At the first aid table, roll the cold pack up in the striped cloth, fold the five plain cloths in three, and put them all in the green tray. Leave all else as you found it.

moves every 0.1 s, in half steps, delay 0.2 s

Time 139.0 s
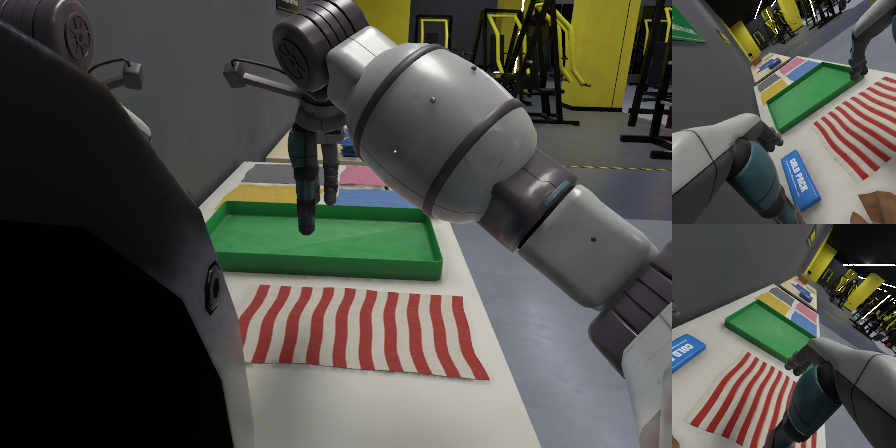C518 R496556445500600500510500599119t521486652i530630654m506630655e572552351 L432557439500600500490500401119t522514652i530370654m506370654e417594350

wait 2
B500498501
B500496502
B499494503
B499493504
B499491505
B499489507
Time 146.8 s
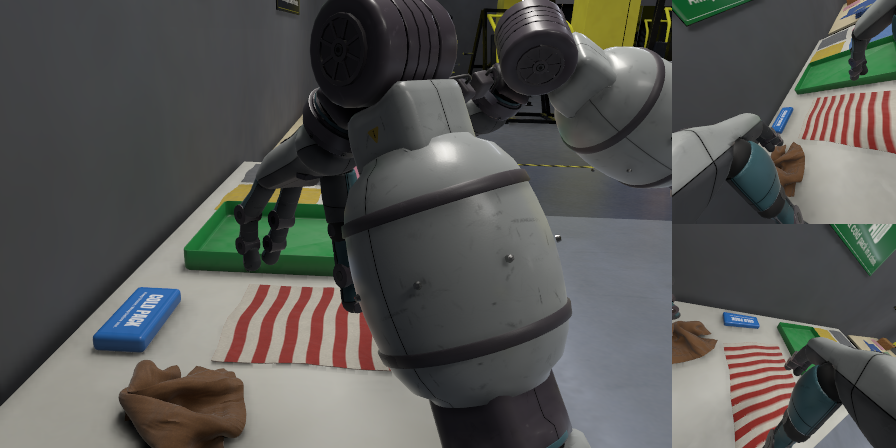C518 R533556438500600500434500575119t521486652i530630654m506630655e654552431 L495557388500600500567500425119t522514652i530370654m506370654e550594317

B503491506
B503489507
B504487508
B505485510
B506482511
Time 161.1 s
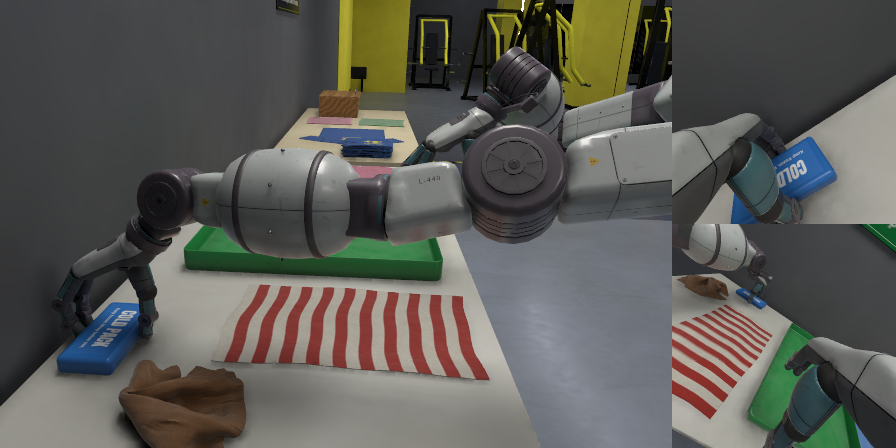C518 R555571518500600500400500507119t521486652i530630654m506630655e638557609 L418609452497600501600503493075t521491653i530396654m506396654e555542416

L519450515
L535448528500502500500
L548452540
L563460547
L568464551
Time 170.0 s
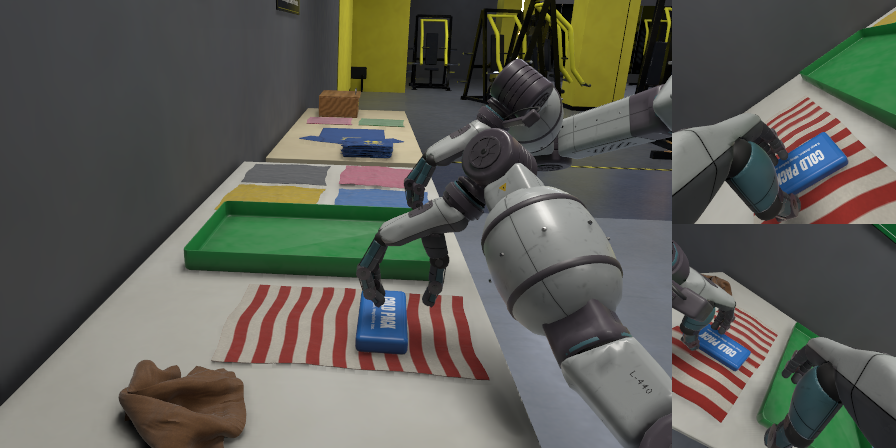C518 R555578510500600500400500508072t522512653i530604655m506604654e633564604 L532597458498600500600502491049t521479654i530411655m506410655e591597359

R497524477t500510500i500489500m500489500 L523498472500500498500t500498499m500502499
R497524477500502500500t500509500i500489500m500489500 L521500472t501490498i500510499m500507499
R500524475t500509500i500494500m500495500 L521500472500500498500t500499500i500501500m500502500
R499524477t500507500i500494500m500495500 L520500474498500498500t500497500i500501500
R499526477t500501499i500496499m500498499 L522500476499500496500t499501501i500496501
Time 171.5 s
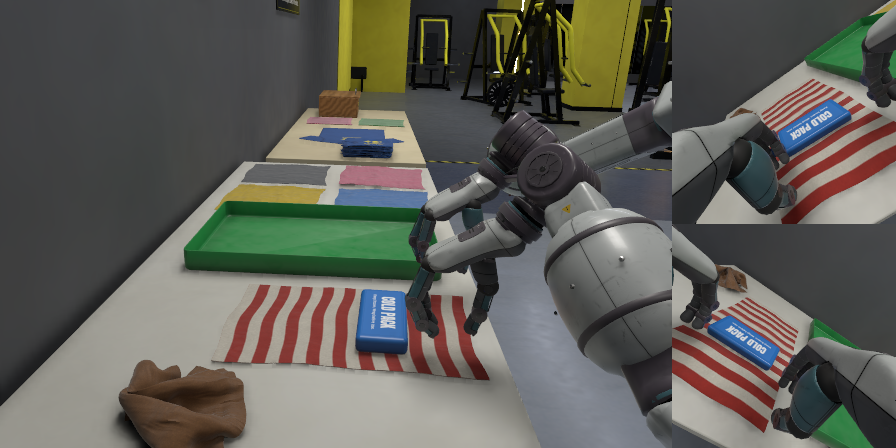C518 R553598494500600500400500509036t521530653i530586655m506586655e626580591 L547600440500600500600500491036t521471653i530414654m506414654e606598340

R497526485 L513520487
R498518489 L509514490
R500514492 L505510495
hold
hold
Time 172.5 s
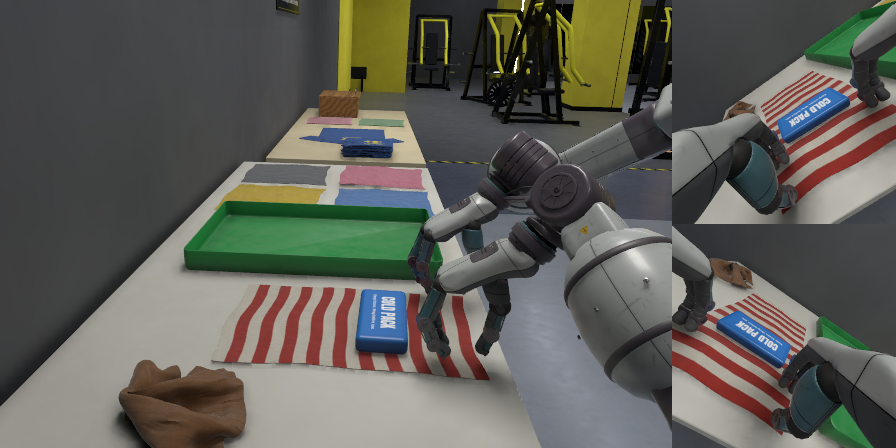C518 R553605490500600500400500509036t521530653i530586655m506586655e626584588 L550605437500600500600500491036t521471653i530414654m506414654e611599335

R500522500498502500500 L496522501
R498520500 L496520501
R498512500 L498512500
L500506500500500502500
hold
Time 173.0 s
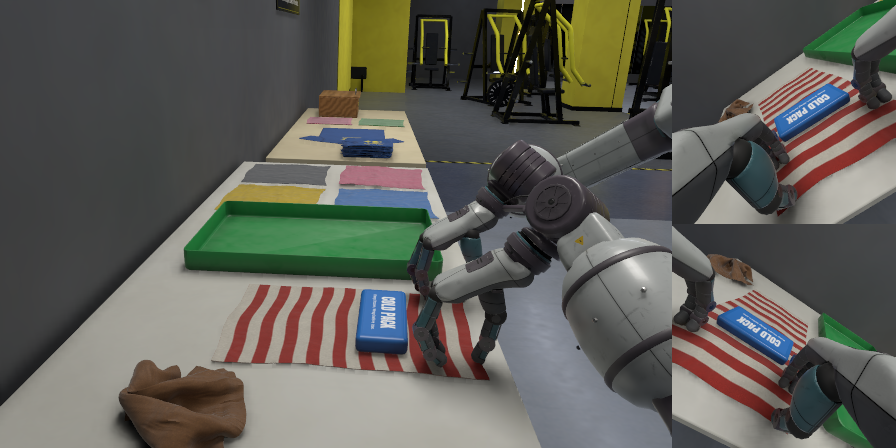C518 R553609490500600500401500510036t521530653i530586655m506586655e628585588 L549609437500600500600500491036t521471653i530414654m506414654e613600335

hold
hold
R500502500 L500502500
R500504500 L500504500
R500506500 L500506500
R502508500 L500506500
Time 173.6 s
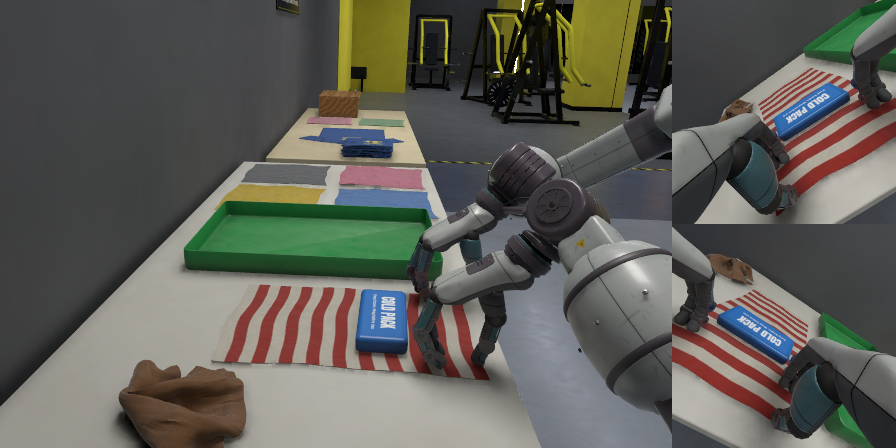C518 R553609490500600500401500510036t521530653i530586655m506586655e628585588 L549610437500600500600500491036t521471653i530414654m506414654e613600335

L500508500
R500506500t500499500 L498508500
Rm500501500 L498508500
hold
R500506500 Lt501500500
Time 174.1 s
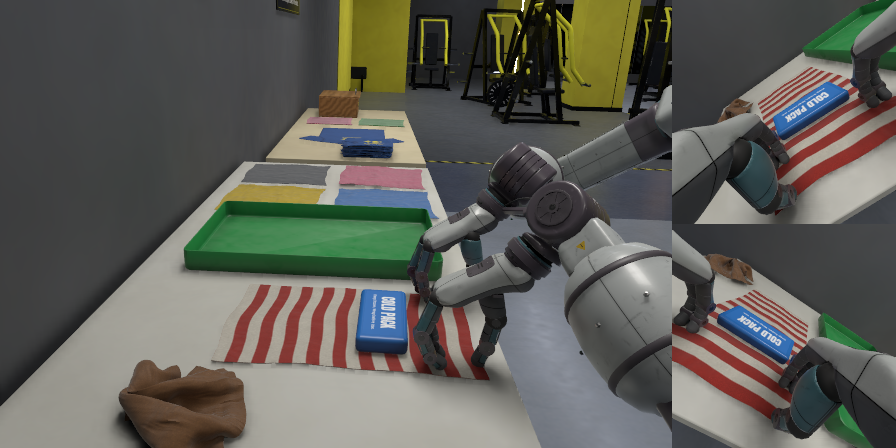C518 R553610490500600500401500510036t521530653i530586655m506586654e629585588 L549610437500600500600500491035t521470653i530414654m506414654e614600335

hold
R500506500500500500500t500500501i500498500m500499501 Lt501498500i500501500m500502500
R500506500501500504500t500504500i500495500m500496500 Lt500495500i500504500m500505500
R498506500501500506500i500494500m500495500 L496506499
R496508501t500505500i500494500m500495500 L494506501t500495500i500504500m500505500
R493508503i500494500m500495500 L492506500t500495500i500504500m500505500
R491506502t501504500i500494500m500495500 L492506500t500495500i500504500m500505500
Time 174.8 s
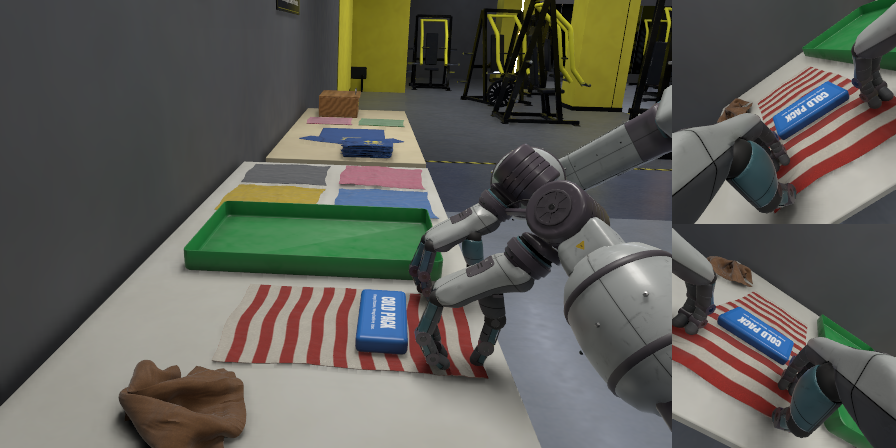C518 R553609490497600500401497510027t521534653i530580655m506581655e629586588 L549610437500600500600500491027t521467653i530419654m506420654e613600335

R491506502502500502500t500504500i500494500m500495500 L490506500t501494500i500504500m500505500
R491506502t500505500i500494500m500495500 L489506502t500494500i500504500m500505500
R491506502i500494500m500495500 L492506500t500494499i500504500m500505500
R491506502t500505500i500494500m500495500 L492506500t500493499i500504500m500505500
R492506500t500505500i500494500m500495500 L492506500t500494499i500505500m500505500
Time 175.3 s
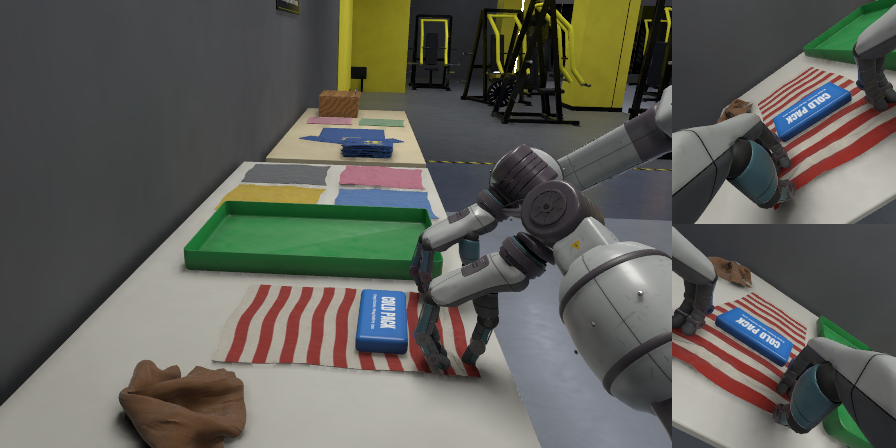C518 R551609490497600500401497510014t521538653i530571655m506574655e629586588 L548610438500600500600500491016t521462654i530424654m506427655e613600336

R492506500t500505500i500493500m500495500 L492506500t500495500i500505500m500505500
R491506502t500505500i500493499m500495500 L492506500t500495500i500505500m500505500
R491506502t500505500m500495500 L492506500t500495500i500505500m500505500
R492506500t500505500m500495500 L492506500t500494500i500505500m500505500
R494506501t500506500m500495500 Lt500494500i500506500m500505500
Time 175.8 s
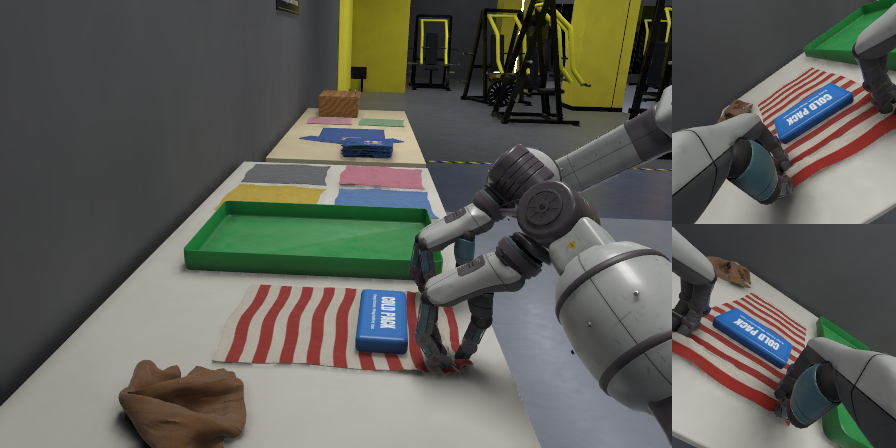C518 R549609490496600500401496510000t521545654i530562655m506565655e628586588 L546610438500600500600500491002t521456654i530432655m506435655e612600336

Rt500507500m500496500 Lt500493500i500506500
R498508502t500507500 L496508499t500492499i500506499
Rt501509497i500495498m500497498 Lt500490499i500504499
Rt502520492i499488495m500493496 Lt501484495i499510496m501504498
Rt503530487i499481492m501490495 Lt503473490i499518493m501507496
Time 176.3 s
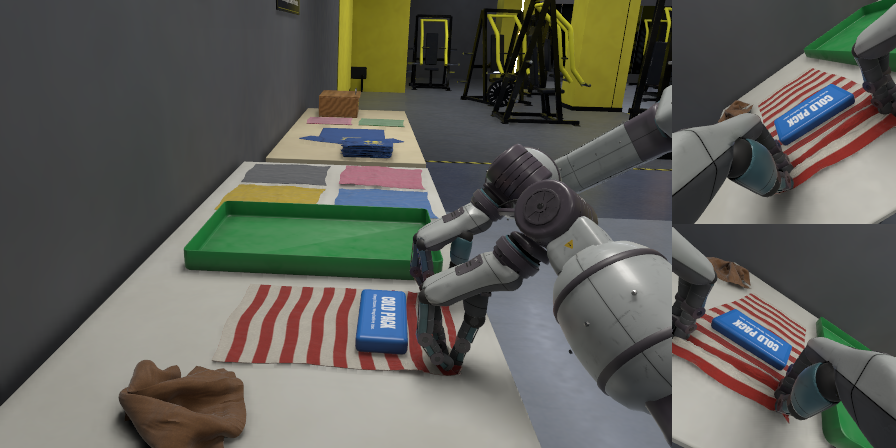C518 R549609490496600500401496510000t521548655i530562654m506562655e628586587 L545610438500600500600500491000t521453655i530435656m506439655e612600336

Rt504532486i499480491m501489495 Lt504465485i498525490m501509495
hold
hold
Rm501494496 Lt504472487
L498506500i497520491
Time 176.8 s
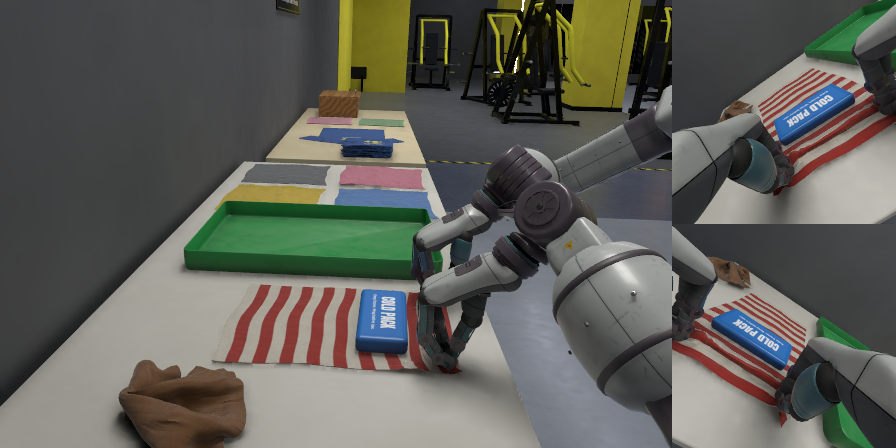C518 R549609490496600500401496510000t519551653i528561654m505557653e628586587 L545610438500600500600500491000t520446653i532438655m506442653e612600336

R498500502500500498500 L498502500
R496494501 L496494499
R494484501500500498500 L492486498
R491476502501500496500 L490478500
R485472503 L483472502
R481474502 L479472503
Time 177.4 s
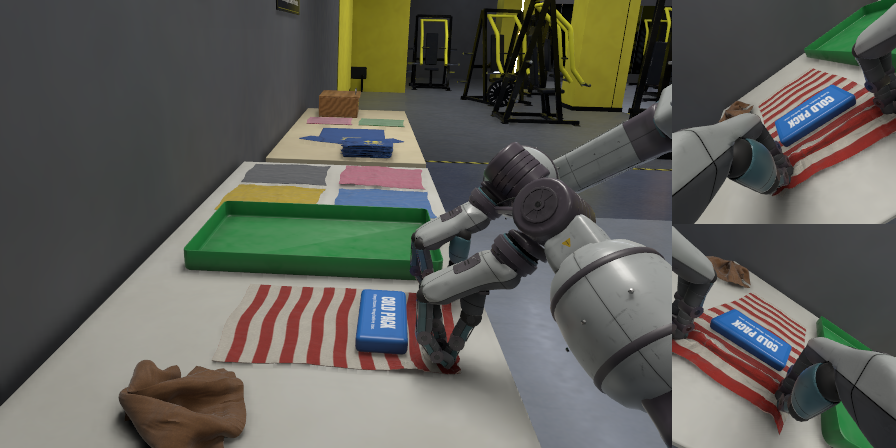C518 R548607490498600500401498510000t520551653i528561654m505557653e626585587 L544608438500600500600500491000t520446653i530437655m506442653e610599337

R479478501498500498500 L477476503
R479482503t502501500i501503500m500507502 L477480503
R481486502500500498500 L481486502t502502500i500498499m500494501
R487492501 L485492501
R494496501t501507498i500496499m500501500 Lt501503500i500499499m499494501
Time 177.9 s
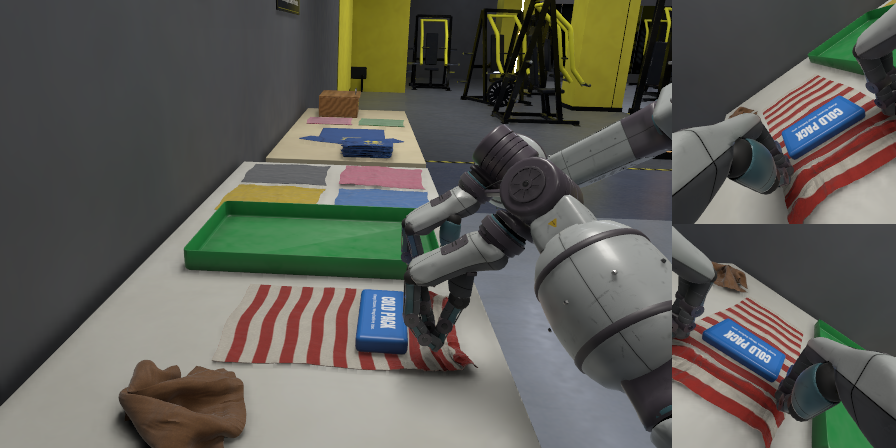C518 R543601491500600500400500510000t520550653i529565655m505562654e621583585 L538602439500600500600500491000t520446653i530436655m506441653e605597340

Rt501506498i500496499 L498498502500500500500t501493497i500507497m499499500
Rt501502499i500498499m500500499 Lt501493498i500507498
L500500500t501499500i500503500m500499501
Lt501500500
Rt501503499i500498499 Lt501500500i500502500
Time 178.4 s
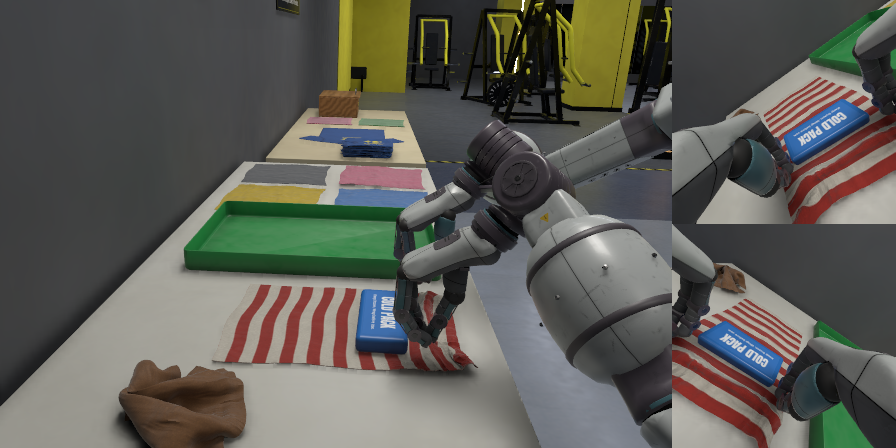C518 R542600491500600500400500510000t520551653i530565655m505563654e621583585 L537601439500600500600500491000t520446652i531435655m505437654e604597340

Lt501500499i500501499
hold
Lt501499499i500501499m500501499
Lt501498500
Lt501507502i501488503m501505494
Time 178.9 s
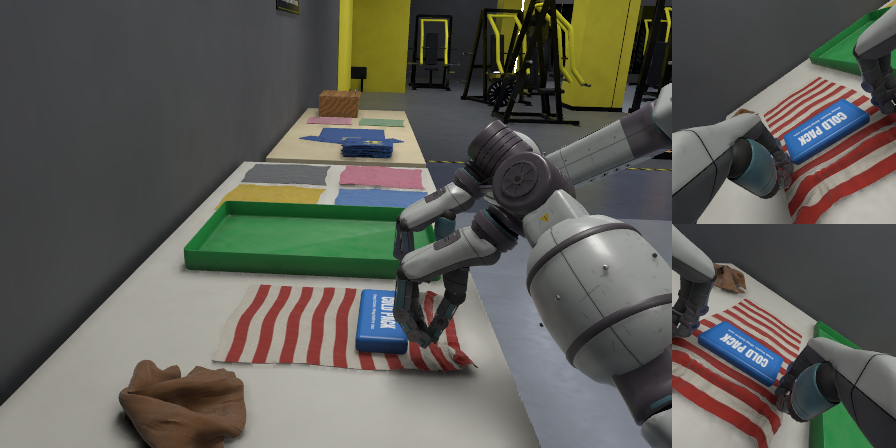C518 R542601491500600500400500510000t520551653i530565654m505564654e621583585 L537601439500600500600500491000t520448652i531435655m505436654e604597340

Lt500525504i499469505m502514477
Lt497548503i495454502m503514455
Lt500554499i493456497m502505453
Lt502538496i494472495m501495466
Lt503523495i495481495
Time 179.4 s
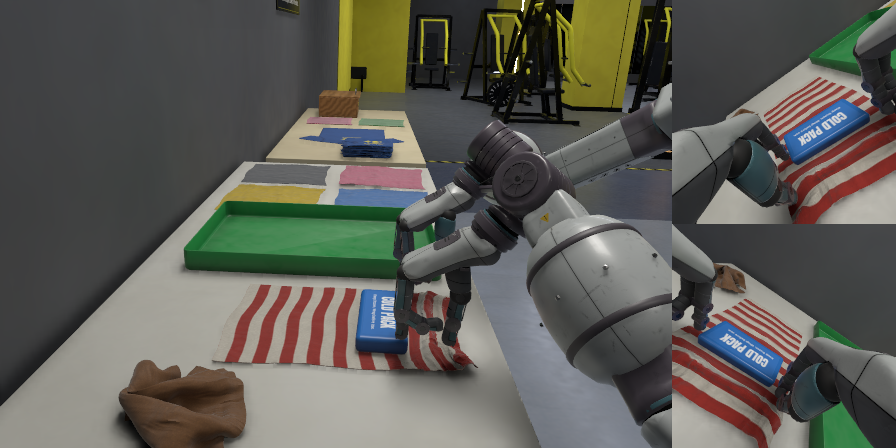C518 R542601491500600500400500510000t520551653i530565654m505564654e621583585 L537601439500600500600500491050t519492656i527392659m508452609e604597340

Li497486496m500497494
Lt500504499
Ri500498500
Rt501497501i501506502m501497498 Li499497499
Rt500479504i499521505m502488484
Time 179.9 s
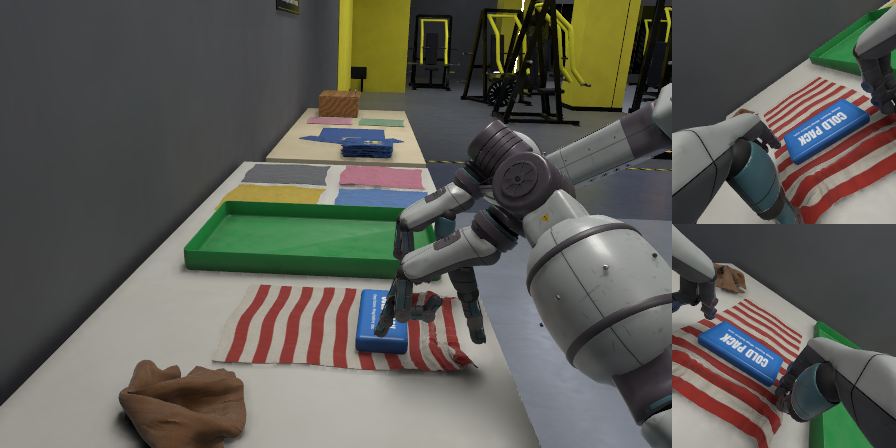C518 R542601491500600500400500510000t520551653i530566655m505564654e621583585 L537601439500600500600500491084t521514652i522372653m508446593e604597340

Rt498463504i496544503m503484461
Rt501451501i495549498m503492451
Rt501456496i494541494m501502462
Rt502469494i495523494
Rt501485496i496513496
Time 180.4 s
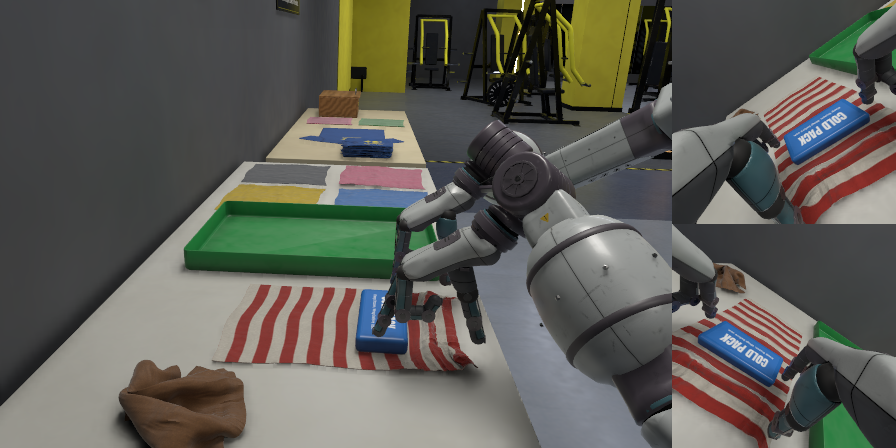C518 R542601491500600500400500510070t521496655i524621656m509552599e621583585 L537601439500600500600500491085t521514652i522371653m508446593e604597340

Rm500502496
Rm500502496
Rt500499500
hold
hold
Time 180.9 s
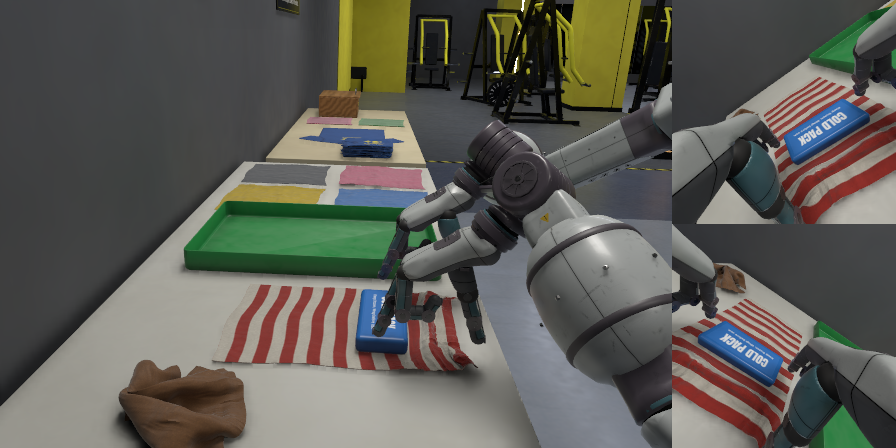C518 R542601491500600500400500510086t521486652i521629653m509555593e621583585 L537601439500600500600500491085t521514652i522371653m508446593e604597340

R500500500500494500500t500505501i500499500 L502498500500504500500i500501500
R502498498500490500500t500509501i500496501 L504498501500510500500t500496501i500504501
R504498499500484500500t500511501i500493501 L504496499500516500500t500493502i500507502
R506498499500478500500t500511500i500494500 L507496497500520500500t500490501i500509501
R508498500500472500500t500511500i500494499e516476530 L507496497500524500500t500489501i500510501
